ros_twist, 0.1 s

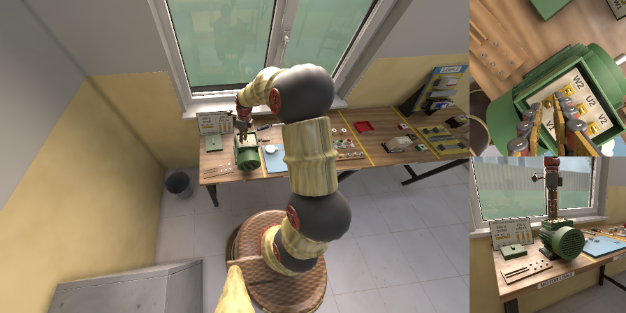R 598 79 220, -1 0 -100, 85 -52 0, 14. Camera 46 185 950, 51 -6 -86, -11 -99 0

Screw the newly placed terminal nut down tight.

twist: {linear: {x: 0.005, y: 0.000, z: -0.041}, angular: {x: 0.02, y: 0.00, z: 0.12}}
gripper: {position: 0.014}
